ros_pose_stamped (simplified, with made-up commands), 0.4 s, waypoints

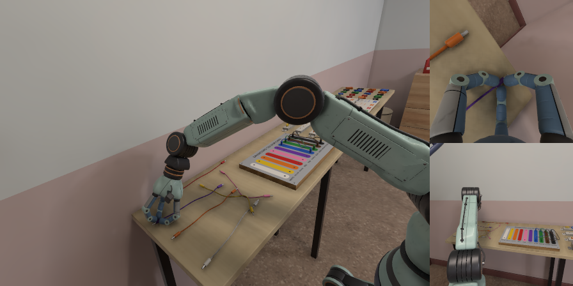R 567 374 6, 5 52 -85, 90 34 26, 10, tips 0 -13 133, 11 7 133, -12 7 133. Base. Camera 53 584 495, 66 -62 -42, -72 -69 -9
pose: {position: {x: 0.5669, y: 0.3742, z: 0.0057}, orientation: {x: -0.521, y: -0.808, z: -0.243, w: 0.126}}
gripper: {position: 0.0104}
thumb: {thumb_x: 0.0000, thumb_y: -0.0127, thumb_z: 0.1328}
index: {index_x: 0.0113, index_y: 0.0066, index_z: 0.1326}
middle: {middle_x: -0.0118, middle_y: 0.0071, middle_z: 0.1325}
base: {forward: 0.0000, left: 0.0000, turn_left: 0.000}

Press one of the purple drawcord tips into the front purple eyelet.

pose: {position: {x: 0.5671, y: 0.3752, z: 0.0040}, orientation: {x: -0.521, y: -0.808, z: -0.243, w: 0.127}}
gripper: {position: 0.0000}
thumb: {thumb_x: 0.0000, thumb_y: -0.0099, thumb_z: 0.1326}
index: {index_x: 0.0083, index_y: 0.0049, index_z: 0.1328}
middle: {middle_x: -0.0095, middle_y: 0.0050, middle_z: 0.1324}
base: {forward: -0.0001, left: 0.0001, turn_left: 0.000}
